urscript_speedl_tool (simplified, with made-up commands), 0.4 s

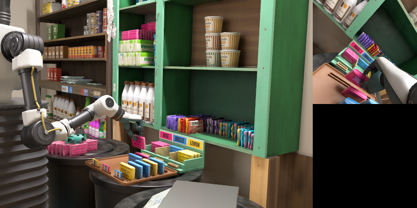R -77 318 1539, 33 94 9, 76 -33 56, 5, tips 15 32 124, 16 60 125, 7 44 64, -10 41 57, -22 41 52. Base. Camera 1087, 0 11 99, 100 -2 0

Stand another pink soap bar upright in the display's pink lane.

speedl(in_tool([0.117, 0.191, 0.060, -0.18, 0.00, 0.02]), a=5)
rq_move(255)
set_thumb([0.000, 0.000, 0.000])
set_index([0.000, 0.000, 0.000])
set_middle([0.000, 0.003, 0.001])
set_ring([-0.002, 0.004, -0.001])
set_little([0.000, 0.000, 0.000])
set_base([0.000, 0.000, 0.000])
